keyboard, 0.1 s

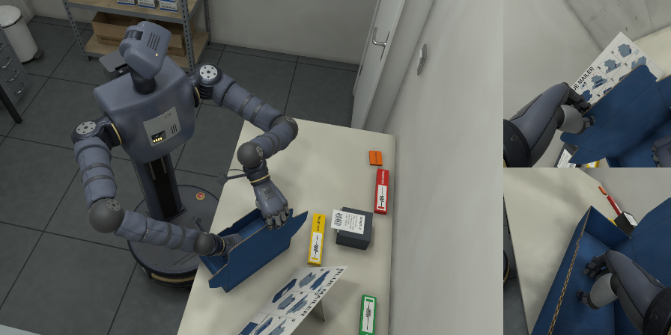R -53 1420 658, 0 100 0, 88 0 47, 34, tips 16 21 124, 21 70 125, 4 71 125, -13 72 122, -27 74 109. L 66 1137 615, 14 97 -18, -45 23 86, 2, tips 15 -36 125, 21 -53 126, 4 -53 125, -12 -56 122, -27 -58 110. Base. Camera 1437, 1 81 59, 100 -1 0

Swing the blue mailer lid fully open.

L> x2 thumb 1 -5 -3 index 0 3 -1 middle 0 0 -1 ring 0 3 0 little 0 2 0
